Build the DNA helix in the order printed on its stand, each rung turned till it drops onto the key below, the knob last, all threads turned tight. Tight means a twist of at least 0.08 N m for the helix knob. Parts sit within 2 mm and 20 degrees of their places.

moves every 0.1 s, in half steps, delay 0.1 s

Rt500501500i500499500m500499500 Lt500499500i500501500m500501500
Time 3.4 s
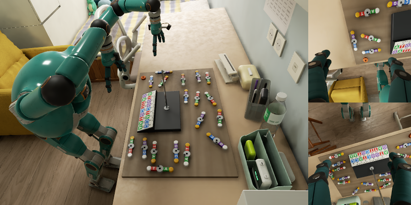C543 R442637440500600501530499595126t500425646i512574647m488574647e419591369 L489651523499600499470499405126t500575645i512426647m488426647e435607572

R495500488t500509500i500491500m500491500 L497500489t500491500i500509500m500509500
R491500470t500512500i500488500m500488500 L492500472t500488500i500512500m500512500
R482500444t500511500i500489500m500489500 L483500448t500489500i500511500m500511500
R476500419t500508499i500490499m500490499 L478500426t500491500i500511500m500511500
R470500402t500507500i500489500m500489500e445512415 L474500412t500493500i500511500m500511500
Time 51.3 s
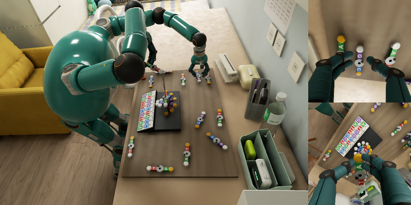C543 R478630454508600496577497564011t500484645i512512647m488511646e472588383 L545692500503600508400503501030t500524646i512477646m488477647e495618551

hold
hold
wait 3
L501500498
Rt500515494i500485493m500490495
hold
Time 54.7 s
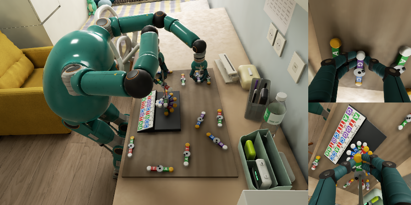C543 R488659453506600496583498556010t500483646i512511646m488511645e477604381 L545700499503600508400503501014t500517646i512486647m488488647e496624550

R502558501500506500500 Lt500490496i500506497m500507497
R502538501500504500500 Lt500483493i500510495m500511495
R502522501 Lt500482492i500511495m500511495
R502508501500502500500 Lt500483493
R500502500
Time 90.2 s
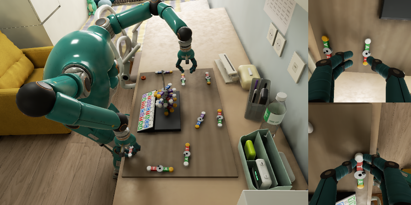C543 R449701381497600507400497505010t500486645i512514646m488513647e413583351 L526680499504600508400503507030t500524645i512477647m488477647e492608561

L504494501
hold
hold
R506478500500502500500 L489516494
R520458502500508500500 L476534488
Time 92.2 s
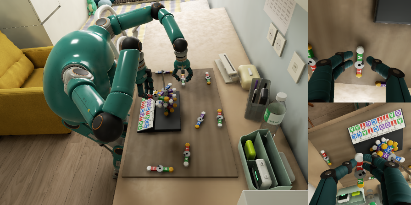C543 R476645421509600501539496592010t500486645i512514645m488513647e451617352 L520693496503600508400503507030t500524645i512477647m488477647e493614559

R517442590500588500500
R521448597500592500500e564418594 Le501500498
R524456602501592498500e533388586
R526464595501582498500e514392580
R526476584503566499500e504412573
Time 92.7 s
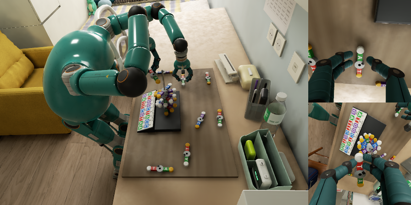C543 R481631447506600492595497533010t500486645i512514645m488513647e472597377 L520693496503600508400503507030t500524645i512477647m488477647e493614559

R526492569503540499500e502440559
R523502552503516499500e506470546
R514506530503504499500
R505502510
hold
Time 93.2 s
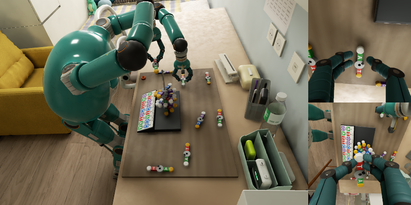C543 R487630461504600492600497507010t500486645i512514645m488513647e474583392 L520693496503600508400503507030t500524645i512477647m488477647e493614559

hold
R509500492 L500516500
R518500485499500497500 L500530500
R522500476497500497500 L500536500
R526500473497500497500 L501532498
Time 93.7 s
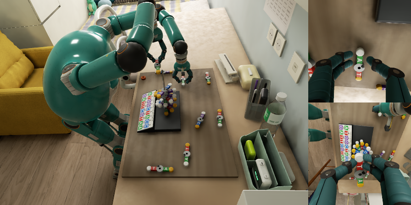C543 R489630459505600492600496507010t500486645i512514645m488513647e474584391 L520697496503600508400503507030t500524645i512477647m488477647e493616559

R522502478 L501518498
R516502484
R509502492 L500504500
R503504499
R500508500499500497500
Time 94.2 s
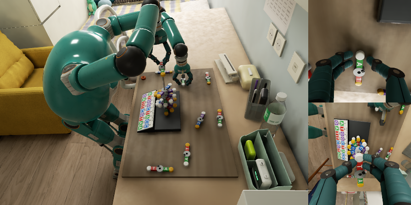C543 R494631454506599491600495507010t500486645i512514645m488513647e473585388 L520700496503600508400503507030t500524645i512477647m488477647e494619558

R500510500
R500510500500500500500 Lt500500501
R499510502
hold
R502502501
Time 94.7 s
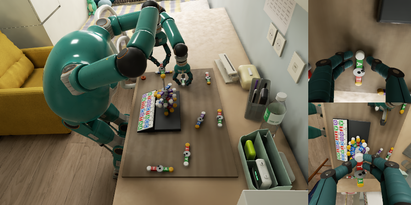C543 R493633455507599490600494507010t500486645i512514645m488513647e473586388 L520700496503600508400503507029t500524645i512477647m488477647e494619558

hold
hold
R500512500 Lt500496500i500504500m500505500
R502526501500502500500 Lt500495500i500505500m500506500
R502540501499506502500 Lt500494500i500505500
R503554499497506501500 Lt500494500i500505500m500506500
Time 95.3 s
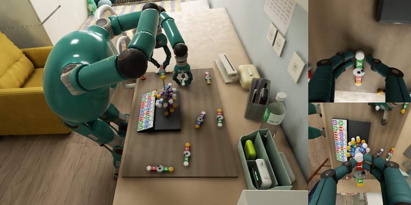C543 R494636455507599490600494507010t500486645i512514645m488513647e474588388 L520700496503600508400502507026t500523646i512480647m488480647e494619558

R504574499498508499500 Lt500493500i500505500m500506500
R506588500500510500500i500489496m500487495e513534498 Lt500493499i500505500m500506500
R504576499502508501500 Lt500492499i500505500m500506500
R503556499500506500500 Lt500492499i500505500m500506500
R502536501500504500500 Lt500495499i500505500m500501499
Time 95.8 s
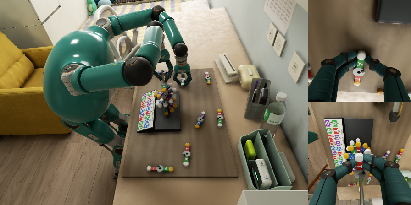C543 R494655455505599489600495499010t500486645i512515646m488512647e477596387 L520700496503600508400502507015t500520647i512486647m488488647e494618558

R502522501 Li500501500m500502499
Lt500490496i500505498m500506497
R502502501 Lt500484494i500509496m500511496
R502500501 Lt500480491i500512494m500513494
Lt500481492m500512495
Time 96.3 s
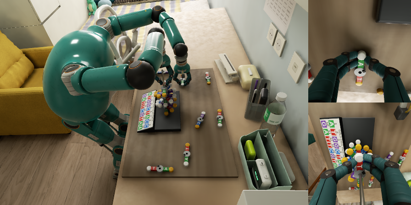C543 R494661455505599489600495497010t500486645i512515646m488513647e478599387 L520700496503600508400502507012t500519646i512488647m488490647e494619558

hold
hold
Rt500508497i500494498m500493497 L504480501
R502502501t500501500i500499500m500499500 L501454503501494498500
R500502500t500498500i500501500m500502500 L493432502501466498500
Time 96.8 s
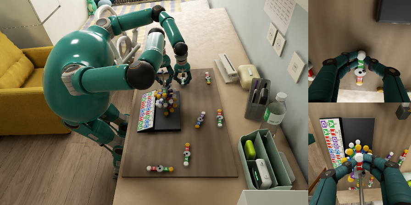C543 R495661455505599489600495497011t500486645i512515646m488513647e478599387 L521697496503600508400503507010t500517646i512489646m488490646e494618558

R499498502t500497500i500503500m500503500 L486424504500436500500e494456506
R501484517t500497500i500504500m500504500 L482422503500418500500e491454508
R508470534500494500500t500493500i500508500m500510500 L480426504499406502500e489454509
R536470531500468500500i500506501m500508500 L481428507500402500500
R566482517500438500500i500503500m500506499 L479432506500402500500
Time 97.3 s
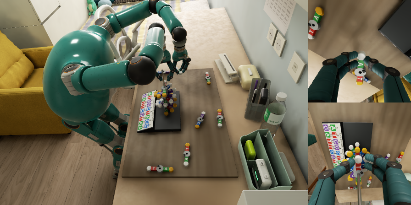C543 R495657458505599489600494499020t500481646i512519646m488518647e479597391 L517678497498600509414503449010t500517646i512489646m488490646e491606561

R584494500502418501500i500501500 L480434498499404502500
R591504485502408501500t500499500 L480436489499404502500e487458502
R586518469500404500500e498524479 L480440483502404501500
R575528457500404500500 L480442479502406501500
R568536446500404500500 L478444470500406500500
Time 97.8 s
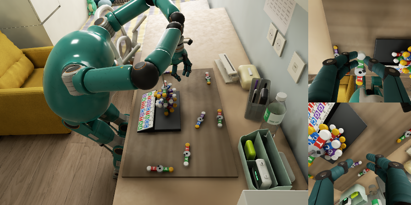C543 R519658456511599497567495574029t500476646i512523646m488523646e481602391 L510659495491600504497504400010t500517646i512489646m488490646e488595562

R563544436500406500500 L478448464499406502500e488458484
R557548432500406500500 L478452457499408502500
R555548434500406500500 L479452455500410500500
R554548436498408499500 L481456456500410500500
R555544440498410499500e500526494 L481456456499412502500e483456474
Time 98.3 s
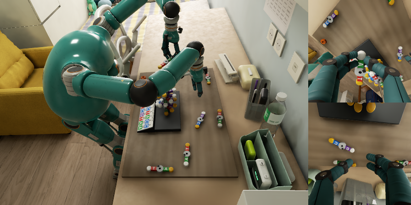C543 R536670438509599506485495599030t500476646i512523646m488523646e479613381 L504645484491600496575504434010t500517646i512489646m488490646e485584558

R552544441500414500500e503524503 L480456458499414502500
R551542441498416499500e508528513 L479454460500416500500
R551542441499416497500e512528521 L479456460500418500500
R549542444498418499500 L480464458500424500500
R549542446498422499500 L476470457499432502500
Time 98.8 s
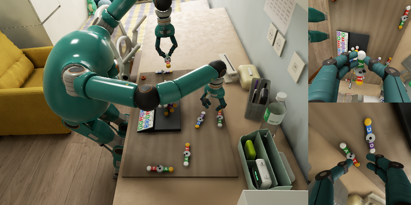C543 R550682422502599510419496558030t500476646i512523646m488523646e480621384 L498633472497600491600504508010t500517646i512489646m488490646e479572550

R541542458499436497500 L474478458500446500500e490480467
R521548473499462497500 L471494459500470500500e502496469
R508540488498482499500 L475506467e504502476
R503520497 L487506483498498499500
R502504501
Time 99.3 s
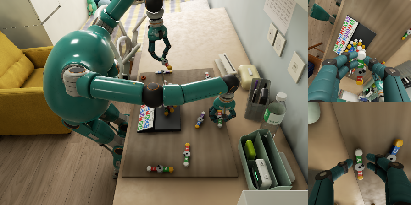C543 R557694414498600509402496521030t500476646i512523646m488523646e485628394 L492630462499600491592504540010t500517646i512489646m488490646e477567541

hold
hold
R502514501498500499500 L497500489
R502528501 L493500477499500502500
R500534500498500499500 L489500469497500501500
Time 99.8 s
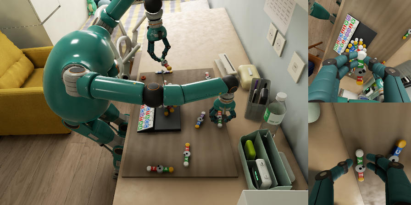C543 R557696414498600508402497521030t500476646i512523646m488523646e485629395 L491630460500600490591504540010t500517646i512489646m488490646e477567540

R500530500 L488500465497500501500
R499516502 L489500469497500501500
L492502479t500483493i500513494
R500500500 L495504490
L499504497
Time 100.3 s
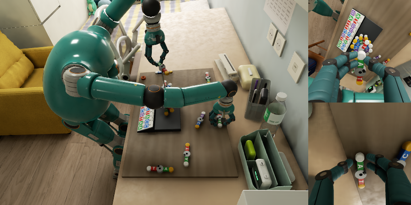C543 R557701414499600508402497521030t500476646i512523646m488523646e485632396 L488631453499599489591506540010t500517646i512489646m488490646e477567534

L500506500
L500510500
L499510502
L499510502
hold
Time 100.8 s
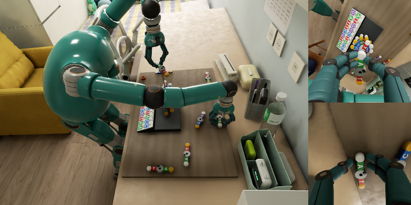C543 R557701414499600508402497521030t500476646i512523646m488523646e485632396 L488632453499599489591506540010t500517646i512489646m488490646e477568533

hold
L500500500
hold
Rt500504500i500496500m500496500 L500502500
Rt500505500 L500512500
Rt500505500i500496500m500496500 L500524500500498500500
Rt500505500i500496500m500496500 L498536499498494499500
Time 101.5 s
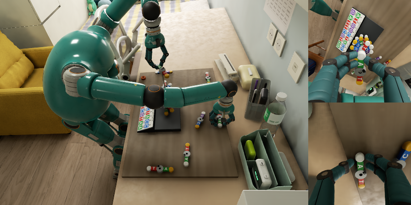C543 R557701414499600508402497521025t500479646i512520646m488521646e485632396 L488634453499599489591506540010t500517646i512489646m488490646e478568533

Rt500505500i500496500m500496500 L497548497498490499500
Rt500505500i500496500m500496500 L497566497498488499500
Rt500505500i500496500m500495500 L495578496500486500500
Rt500501500i500501500 L496566499500488500500
Rm500495500 L498546499500492500500
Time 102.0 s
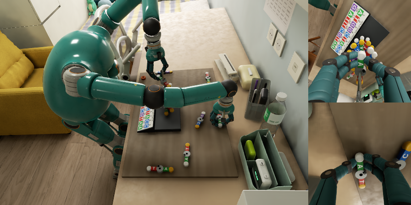C543 R557701414499600508402497521013t500485646i512516647m488516647e485632396 L487652452500599488586506550010t500517646i512489646m488490646e481572532

Rt500506497i500495498m500496498 L498530499
Rt500513495i500490497m500492497 L498518499500498500500
Rt500518492i500487495m500490495 L500508500
Ri500488496m500489496
Ri500487496
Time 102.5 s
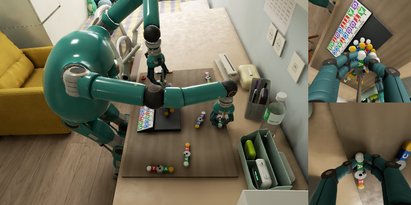C543 R557701414499600508402497521010t500487645i512516646m488514646e485632396 L487658452501599488585506553010t500517646i512489646m488490646e482575530

Rt500515493
Rm500489495
hold
hold
R500478500 Lt500491497i500507498m500506498
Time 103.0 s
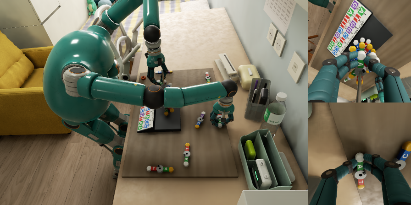C543 R557701414498600508402497521010t500487645i512516647m488514646e485632396 L487658452501599488585506553010t500517646i512489646m488490646e482575530

R496452501500504500500 L500502500t500499500i500501500m500501500
R476438503500520500500 Lt500502500i500499500m500499500
R455436504500534500500e472458424 Lt500503500i500497500m500497500
R437434507502548501500e462452416 L496492507t500503499i500496499m500496499
R423434511502560501500 L488480517t500507500i500491500m500488500
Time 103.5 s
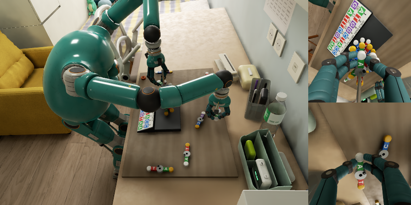C543 R552688415500600507406497534010t500487645i512516647m488514646e481625386 L487658452501599488585506553014t500519646i512487647m488489647e482575530

R412430512502566501500 L487478534500508500500t500506500
R405424514502572501500 L492490556500528500500t500503500i500493500m500492500
R401422514502576501500 L503510577500550500500e507516576
R401420514502578501500e450448454 L516532593503572499500t500499500
R401420514501578503500e451448461 L525546600503586499500i500499500
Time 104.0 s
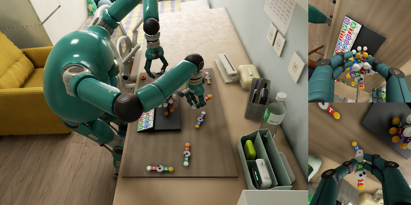C543 R525666418507600507451497587010t500487645i512516647m488514646e467612366 L486656467498599488596506527030t500525646i512477646m488478646e482574543

R401420514501578503500e456452473 L527550599502590501500
R402420519502574501500e460452481 L526552601503590499500
R406420531502562501500e473454493 L525552600503592499500
R414418546501548503500e491452510 L525548600501592498500
R424422562501528503500 L526550601501590498500
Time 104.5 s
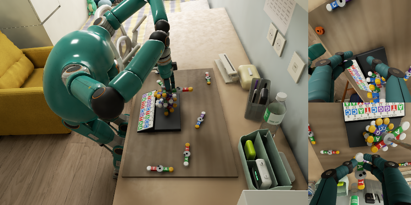C543 R499644424510599503514496599010t500487645i512516647m488514646e455599359 L493670495490599494583505445030t500524646i512477646m488477646e484589566

R431430572499512502500 L526552601501592498500
R436444570499504502500 L525550598501592498500
R440462556i500486494m500489496 L524550596501588498500
R446486537 L522548587501580498500e473520546
R460502521e501488509 L518546567501564498500
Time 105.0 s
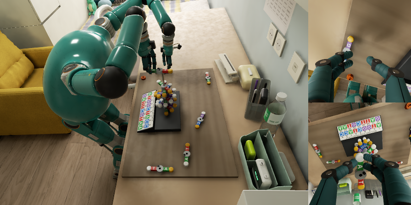C543 R481629441510599501524496597010t500487645i512516646m488514646e460588368 L500684522489599502514504401030t500524646i512477646m488477646e478600584

R480504508 L511544537501536498500
L504538514501514498500
L499522504500504500500
L500504500
hold
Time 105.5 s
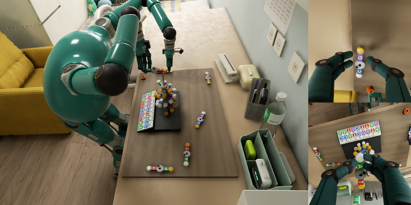C543 R477630443509600502524496597010t500487645i512515646m488514646e460586369 L502693530491600504490503401030t500524646i512477646m488477646e476604588

hold
R509500505502500501500
R520500509503500503500
R529498514503500503500
R532498517503500503500
R527500513504500501500
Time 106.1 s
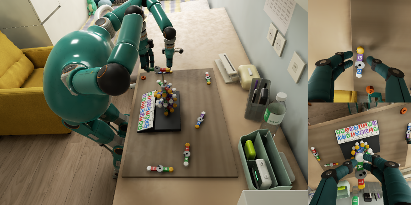C543 R480630445508600504524495597010t500487645i512515646m488514646e462587370 L502693530491600504490503401030t500524646i512477646m488477646e476604588

R518504508504500501500
R507504504
R501506503
R500506500
R500508500
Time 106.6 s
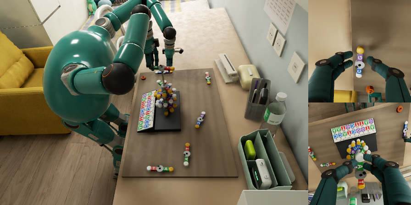C543 R485631447506600506524493597010t500487645i512515646m488514646e464589372 L502693530491600504490503401030t500524646i512477646m488477646e476604588

R500510500
R500510500
R498506499
hold
R500500500
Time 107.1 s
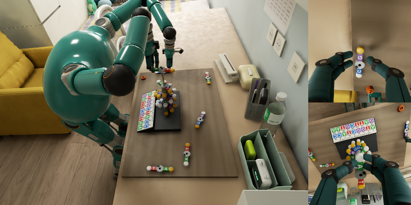C543 R485633447506600506524493597010t500487645i512515646m488514646e465590372 L502693530491600504491503401030t500524646i512477646m488477646e476604588

hold
R500502500
R499512502500502500500
R499522502500504500500
R501532503500506500500
R501542503500506500500
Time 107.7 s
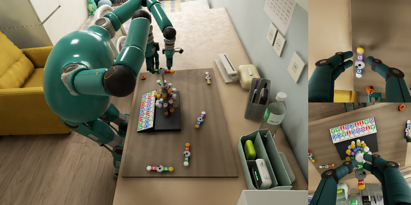C543 R485636447506600506525493596010t500487645i512515646m488514646e465591371 L502693530491600504491503401030t500524646i512477646m488477646e476604588

R501556503500510500500e507518498
R501566504500512500500e508518501
R501556504500510500500
R501538503500508500500
R500522500
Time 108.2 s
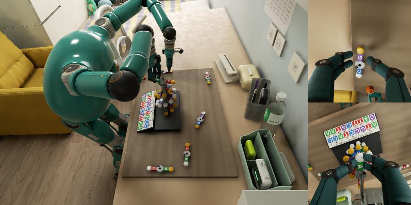C543 R485651448506600505534493594010t500487645i512515646m488514646e467596371 L502693530491600504491503401030t500524646i512477646m488477646e476604588

R500516500
R500508500
R500502500t500514494
hold
hold
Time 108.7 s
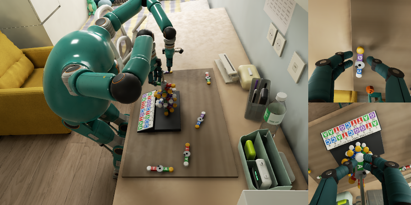C543 R485654448507600505535493593010t500487645i512515646m488514646e468597371 L502693530491600504491503401030t500524646i512477646m488477646e476604588

R500500500t500507497i500493497m500494498
R500502500t500501500i500500501m500500501
Rt500499500i500501500m500502500
R497498501t500498500i500503500m500503500
R485484508500502500500t500496499i500503499m500504499
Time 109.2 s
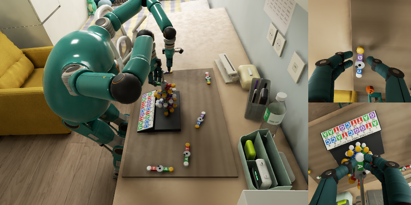C543 R485655448507600505535493593012t500486646i512517647m488515647e468598371 L502693530491600504491503401030t500524646i512477646m488477646e476604588

R476470515498508499500t500491500i500508500m500507500
R507470525499534497500i500506500
R547480536498562499500i500503500
R583490541497582501500e536482566
R602498541498592499500e536486572
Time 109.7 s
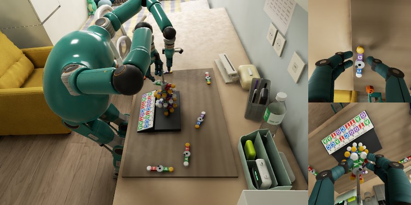C543 R487649454508600502558494581029t500477646i512524647m488522646e471593378 L502693530491600504491503401030t500524646i512477646m488477646e476604588

R609508533498596499500e534498570
R610524518498594499500e532512563
R603544493498586499500e525522541
R593566465498574499500
R577580443499556497500
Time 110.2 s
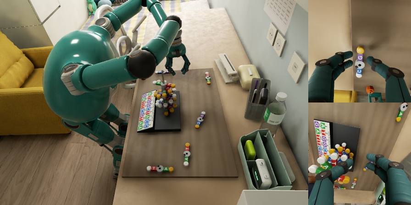C543 R515653460504600493600496508029t500476646i512523646m488523647e480594396 L502693530491600504491503401030t500524646i512477646m488477646e476604588

R562588432499542497500
R555590425500536500500
R553588427500534500500e502546480
R550586430498530499500e502540488
R544580436498526499500
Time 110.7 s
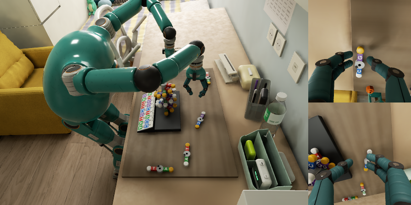C543 R532675443500600491595497468029t500476646i512523646m488523647e483608392 L502693530491600504491503401030t500524646i512477646m488477646e476604588

R527570460501518498500
R512556483501508498500
R504528495
R500508500
hold
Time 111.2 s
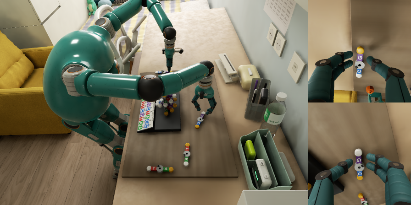C543 R540694432499600491588496452029t500476646i512523646m488523647e484617391 L502693530491600504491503401030t500524646i512477646m488477646e476604588

hold
R500514500
R500530500
R500536500
R501530503
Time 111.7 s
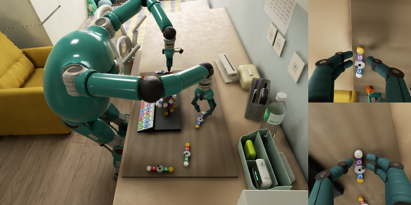C543 R540697432499600491588496452029t500476646i512523646m488523647e484619391 L502693530491600504491503401030t500524646i512477646m488477646e476604588

R499518502
hold
Rt500499500
hold
Rt500503500i500496500m500496500
Rt500504500i500495500m500495500
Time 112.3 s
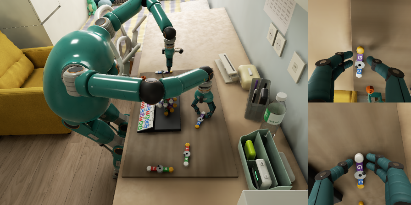C543 R540701432499600491588496453029t500477645i512523646m488523647e484621392 L502693530491600504491503401030t500524646i512477646m488477646e476604588

hold
R501504498500500500500t500504500i500495500m500495500
Rt500505500i500495500m500495500
Ri500495500m500495500
Rt500505500i500495500m500495500
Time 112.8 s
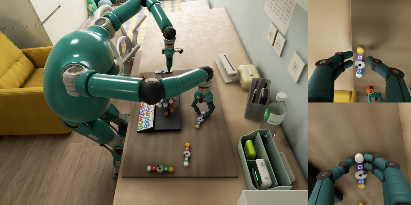C543 R539701432499600492588497453020t500479646i512516647m488516647e484621392 L502693530491600504491503401030t500524646i512477646m488477646e476604588

Rt500506500i500495500m500495500
Ri500495500m500495500
Rt500502499i500495500m500499500
Rt500505498i500498499m500498499
Rt500512495i500494497m500494497
